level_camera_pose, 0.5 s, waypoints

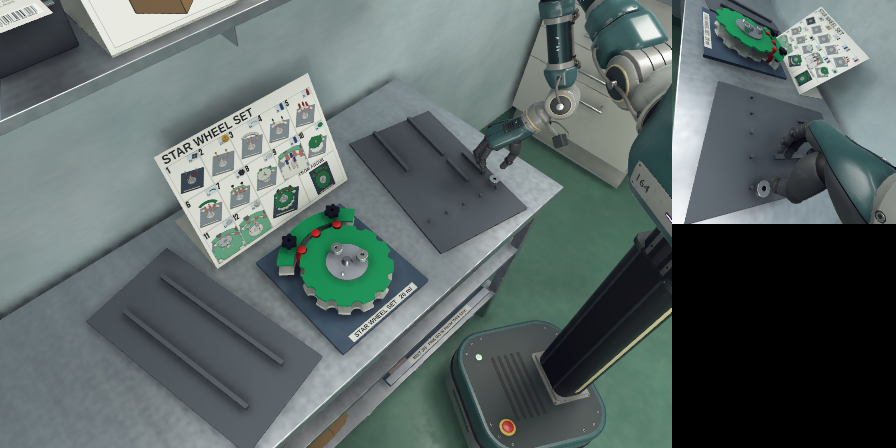R 402 943 883, 0 100 1, -100 0 2, 33, tips 15 23 125, 24 71 125, 6 70 125, -10 40 66, -21 39 60. Base. Camera 1812, 0 80 59, 100 -1 0
R600736471500600501400500502033t500500500i500500500m500500500r500500500l500500500 B500500500

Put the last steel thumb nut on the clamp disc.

R607747475500600501400500503033
